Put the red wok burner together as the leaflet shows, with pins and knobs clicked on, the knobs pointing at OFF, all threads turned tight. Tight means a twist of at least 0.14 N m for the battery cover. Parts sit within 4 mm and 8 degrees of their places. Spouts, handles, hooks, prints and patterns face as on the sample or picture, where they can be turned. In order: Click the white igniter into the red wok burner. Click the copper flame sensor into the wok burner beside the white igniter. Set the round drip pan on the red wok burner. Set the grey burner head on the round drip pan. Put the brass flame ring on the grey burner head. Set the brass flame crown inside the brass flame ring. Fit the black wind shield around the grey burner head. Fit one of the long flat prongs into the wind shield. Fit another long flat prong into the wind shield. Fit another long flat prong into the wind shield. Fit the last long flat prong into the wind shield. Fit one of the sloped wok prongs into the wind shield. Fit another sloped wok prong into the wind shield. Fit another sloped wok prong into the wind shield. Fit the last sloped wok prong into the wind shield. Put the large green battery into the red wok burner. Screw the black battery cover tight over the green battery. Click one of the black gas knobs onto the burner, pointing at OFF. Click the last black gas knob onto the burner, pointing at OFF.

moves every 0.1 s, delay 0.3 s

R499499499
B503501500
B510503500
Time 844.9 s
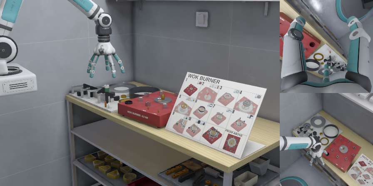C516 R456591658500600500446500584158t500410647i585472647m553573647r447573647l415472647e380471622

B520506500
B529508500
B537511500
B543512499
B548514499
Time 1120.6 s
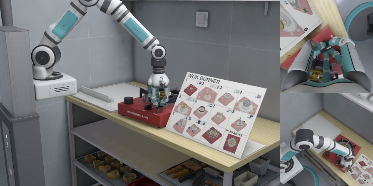C516 R522628644502600498431502572009t500485646i524492646m506510646r493510645l476493645e443500648

hold
hold
R499500500
R498502501500501499500
R498504501
R498505500501500499500
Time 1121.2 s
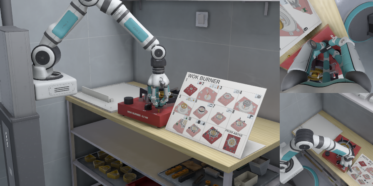C516 R522628644502600498431502572010t500485646i524492646m506509646r493510646l476492645e443500648

R499505500t500524484m493479486r508481486l529504483
R499504499
R499505500
R499508500
R499510500
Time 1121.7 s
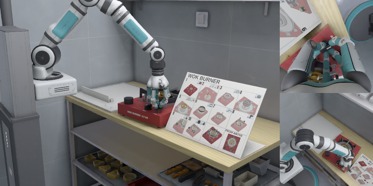C516 R522630645503600499431503572010t500485646i524492646m506509646r493510645l476493645e443500648

R499512500t500521486i474509484m484477479r515479480l527508483
R499514499
R499516499
R499518500
R498519500
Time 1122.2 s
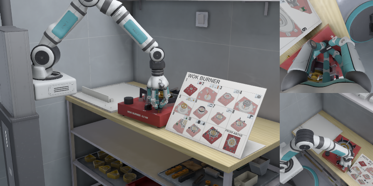C516 R522630645504600499431503573009t500485646i524493645m506510645r494510645l476493645e444501648

R498521499
R502501499500500500500
hold
hold
hold
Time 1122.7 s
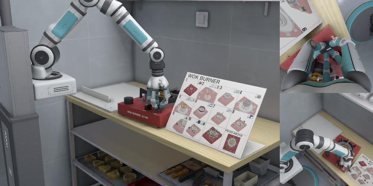C516 R522631645504600499431504572009t500486646i524494644m505510645r493510644l476493645e444501648

hold
R499502500
R499500500
R499497500
R499495500
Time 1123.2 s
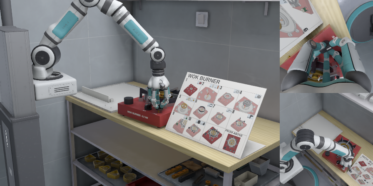C516 R523630645504600499431504572009t500485646i524494645m505510645r493510644l476493645e444501648

hold
hold
hold
hold
R497499499500499499500
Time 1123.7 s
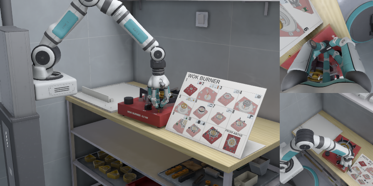C516 R523629645504600499431504572009t500485646i524494645m505510645r493510644l476493645e443500648

R494499498500497497500
R494501498
R497503499501499498500
R499505500
R499505500500500500500
R499505500
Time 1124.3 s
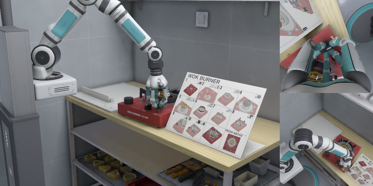C516 R521630644507600499429506571009t500485646i524494645m505510645r493510644l476493645e441499648

R499505500
R499504499
R499504499
R499504500
R499505500
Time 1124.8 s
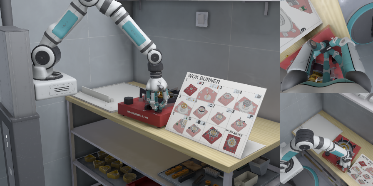C516 R521633644507600499429506570009t500485646i524494645m505510645r493510644l476493645e443500648

R499505500
R499507500
R499509500
R498511500
R499511500
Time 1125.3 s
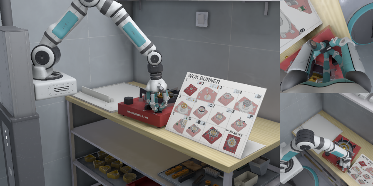C516 R521634644508600499429506570009t500485646i524494645m505510645r493510644l476493645e444501648

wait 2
R499506500
R499501500
R499499500
R499497500
hold
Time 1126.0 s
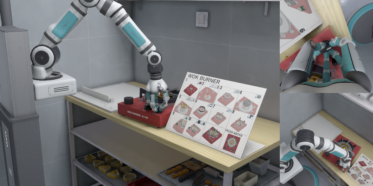C516 R521634644508600499429506570009t500485646i524494645m505510645r494510644l476493645e444501648

R499497500
hold
hold
R499499500
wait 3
Rt500513493i483504492m490485489r509487490l517505492
R499498500t500502499i497501499m498497499r502498499l503501499
Rt500499500i501500500m500501500r500501500l499500500
hold
Rt500500499i500500499m500500499r500500499l500500499
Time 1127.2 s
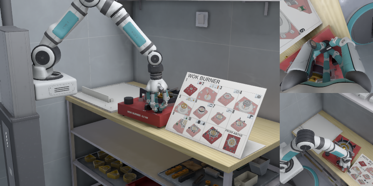C516 R521634644507600499429506570010t500485646i524494645m505510645r493510645l476493645e444501648

Rt500500499i500500499m500500499r500500499l500500499
Rt500497499i503499499m502503499r498502499l497499499
Rt500489500i508496501m508509500r493509501l492497501
Rt500485500i512494501m511513501r491512501l488496501
Rt500485501i513494502m512514502r490514502l487495502
Rm509511501r492511501
Ri504498500l495498500
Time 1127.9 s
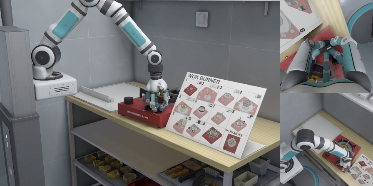C516 R521634645507600499429506570025t500476646i531491645m510516645r489516645l470491646e444500648

Ri501500500l499499500
Ri499500500l501500500
Ri498501500l502501500
Ri497501500l503501500
Ri497501500l503501500
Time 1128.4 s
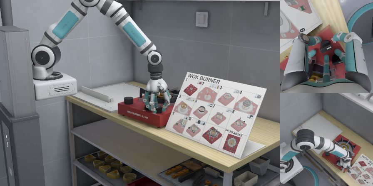C516 R521634644507600499429506570055t500464647i540487647m521529646r479529646l460487647e444501648

Ri497501500l503501500
R499496500i497501500l503501500
R499489500i497501500l503501500
R499479500
R499469499
R498462499500500501500
R499457500500500502500
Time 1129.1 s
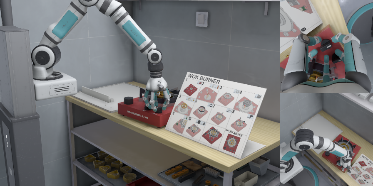C516 R521630645507600499429506570056t500464647i535489647m521529646r479529646l465489647e441499648

R500456500501500504500
R500459500501500505500
R500466499500500504500
R499474499500500503500
R499483500
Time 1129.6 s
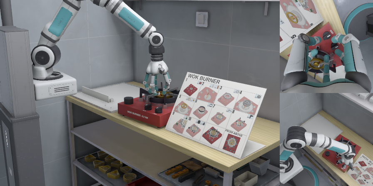C516 R521608645503600500429502570056t500464647i535489647m521529646r479529646l466489647e432493648

R499492500
hold
hold
hold
R499499499
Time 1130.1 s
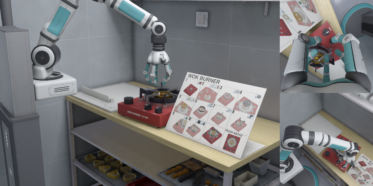C516 R521600645500600500429500570056t500464647i535489647m521529646r479529646l466489647e430491648

hold
hold
hold
hold
hold
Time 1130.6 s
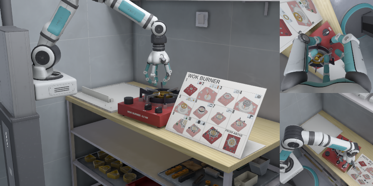C516 R521600644500600500429500570056t500464647i535489647m521529646r479529646l466489647e430492648

hold
hold
hold
hold
hold
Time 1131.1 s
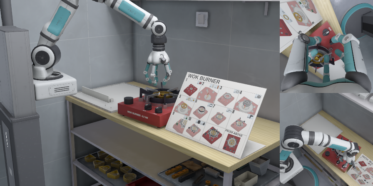C516 R521600644500600500429500570056t500464647i535489647m521529646r479529646l466489647e430492648

done
